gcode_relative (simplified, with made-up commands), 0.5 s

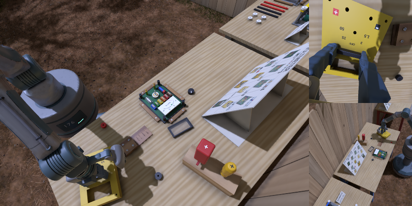R 577 33 46, 2 4 -100, 33 94 5, 59. Base. Camera 837 185 697, -49 25 -84, 62 78 -13

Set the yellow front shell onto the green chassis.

G91 G1 X-12.6 Y45.7 Z41.1 A0.1 B-0.1 C1.9 S44.6
